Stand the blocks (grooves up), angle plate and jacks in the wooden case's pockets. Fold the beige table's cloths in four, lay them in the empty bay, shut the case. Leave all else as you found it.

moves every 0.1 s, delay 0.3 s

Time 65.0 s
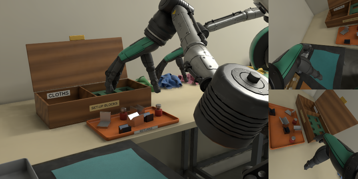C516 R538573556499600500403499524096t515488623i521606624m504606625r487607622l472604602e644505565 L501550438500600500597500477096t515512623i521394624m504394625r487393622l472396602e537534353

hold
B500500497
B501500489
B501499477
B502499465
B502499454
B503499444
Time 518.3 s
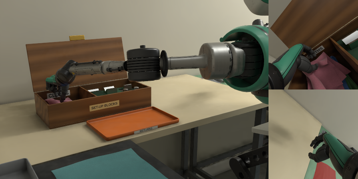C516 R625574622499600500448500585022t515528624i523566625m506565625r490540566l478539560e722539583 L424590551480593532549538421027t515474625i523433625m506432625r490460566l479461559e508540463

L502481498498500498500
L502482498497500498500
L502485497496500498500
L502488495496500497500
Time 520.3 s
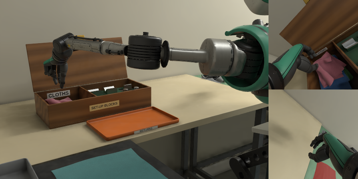C516 R625574622499600500448500585022t515528624i523566625m506565625r490540566l478539560e722539583 L427573543491599514552517416027t515474625i523433625m506432625r490460566l479461559e508531462

L508507499
L511511498
L514513498499500499500m500499500
L514514498
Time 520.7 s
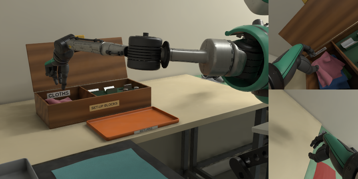C516 R625574622499600500448500585022t515528624i523566625m506565625r490540566l478539560e722539583 L428574543491599514552517416040t515481625i523425625m506426626r490460566l479461559e508531461

L514514499
L511516498
L507518499
L504519499
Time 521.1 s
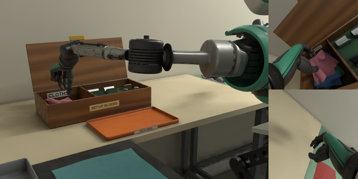C516 R625574622499600500448500585022t515528624i523566625m506565625r490540566l478539560e722539583 L434580542491599514552516416042t515482625i523425625m506425626r490460566l479461559e509533456

L502519499
L499517498
L495514496
L490509493
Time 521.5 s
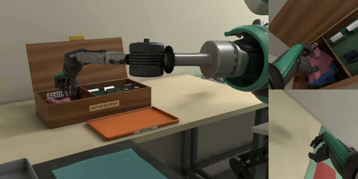C516 R625574622499600500448500585022t515528624i523566625m506565625r490540566l478539560e722539583 L436587541492599514552516416042t515482625i523425625m506424626r490460566l479461559e509535453

L486504491
L484500490
L483499489
L483500488501500501500
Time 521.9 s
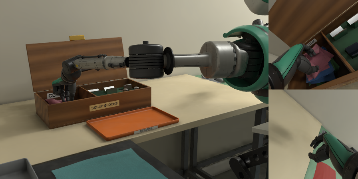C516 R625574622499600500448500585022t515528624i523566625m506565625r490540566l478539560e722539583 L434592539492599514552516416042t515482625i523425625m506424626r490460566l479461559e509536454

L483500489e498500509
L485500491
L488499493
L492500495
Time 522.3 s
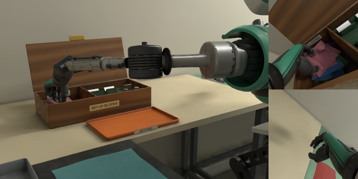C516 R625574622499600500448500585022t515528624i523566625m506565625r490540566l478539560e722539583 L427592535492599515552517416042t515482625i523425625m506424626r490460566l479461559e508537457

L495500496
hold
hold
L500499500
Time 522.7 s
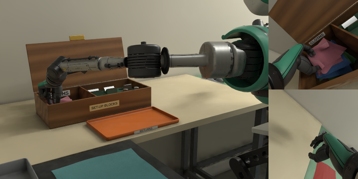C516 R625574622499600500448500585022t515528624i523566625m506565625r490540566l478539560e722539583 L423592533492599515552517416042t515482625i523425625m506424626r490460566l479461559e508537460

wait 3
L500500500
L499501500
L499503499
L498504498501500501500
L497504498
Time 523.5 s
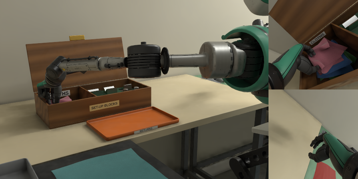C516 R625574622499600500448500585022t515528624i523566625m506565625r490540566l478539560e722539583 L422592532491599515552517416042t515482625i523425625m506424626r490460566l479461559e508538461

L497505497
L496506497
L496507496500500500500
L496506496r500500501
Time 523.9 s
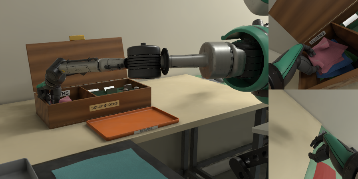C516 R625574622499600500448500585022t515528624i523566625m506565625r490540566l478539560e722539583 L422593532490598516551518416042t515482625i523425625m506424626r490460566l479461559e508538461

L499500499
Ll500500501
hold
hold
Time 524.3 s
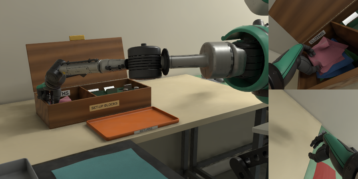C516 R626574622499600500448499585022t515528624i523566625m506565625r490540566l478539560e722539583 L421594532489598516551519416042t515482625i523425625m506424626r490460566l479461559e508539461

hold
hold
L498499498r500499501
L498496498
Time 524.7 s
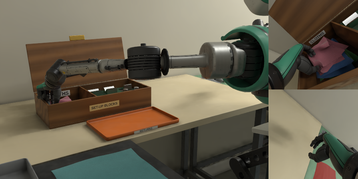C516 R625574622499600500448500585022t515528624i523566625m506565625r490540566l478539560e722539583 L421594532489598516551519416042t515482625i523425625m506424626r490460566l479461560e508539461

L497491497
L497486497
L499482497501500499500
L501478499r500500499
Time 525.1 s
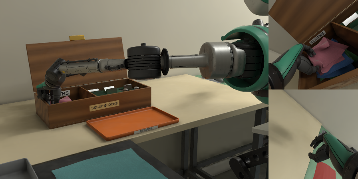C516 R625574622499600500448500585022t515528624i523566625m506565625r490540566l478539560e722539583 L421593532490598516551519416042t515482625i523425625m506424626r490460567l479461560e508539461

L504476502
L506477504
L508478506501500500500
L509478506
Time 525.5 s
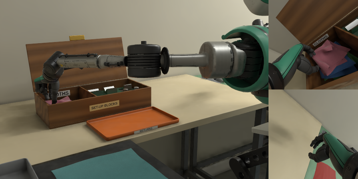C516 R625574622499600500448500585022t515528624i523566625m506565625r490540566l478539560e722539583 L421586531490598517551519416042t515482625i523425625m506424626r490459567l479461560e508537460

L508481506501500500500
L507485504
L505490503
L503493502
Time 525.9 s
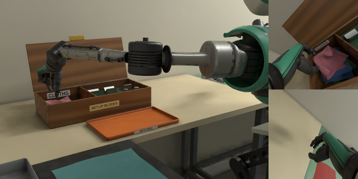C516 R625574622499600500448500585022t515528624i523566625m506565625r490540566l478539560e722539583 L424577534490598517551520417042t515482625i523425625m506424626r490459566l479461560e508534457

hold
hold
hold
L501501501501500501500t500494500i500505500m500506500
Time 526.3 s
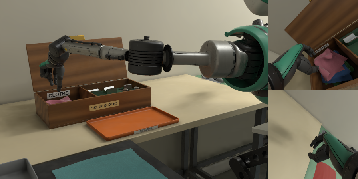C516 R625574622499600500448500585022t515528624i523566625m506565625r490540566l478539560e722539583 L425573535490598518552520417042t515482625i523425625m506424626r490459566l479461560e509533456

L503502502
L505505504503500502500i500505500
L507508506504500502500t500494499m500503499r500500499l500500499
L510511509505500503500t500499500m500501500r500501500
L513513511506500504500
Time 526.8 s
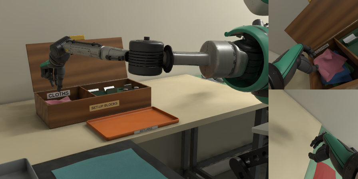C516 R625574622499600500448500585022t515528624i523566625m506565625r490540566l478539560e722539583 L426574536489598519551522417033t515477625i523429625m506430626r490459566l479461560e509533455

L513515511507500504500
L512516510506500504500l500500501
L509517509505500503500r500499500
L506520508504500502500
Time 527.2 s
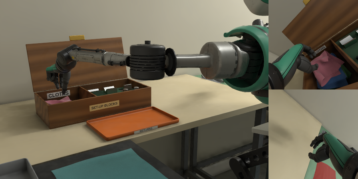C516 R625574622499600500448500585022t515528624i523566625m506565625r490540566l478539560e722539583 L430579540484595526550530419029t515475625i523431625m506431625r490460566l479461559e510536450

L503522506504500502500
L502522505
L500520503502500501500
L500515503e498500506
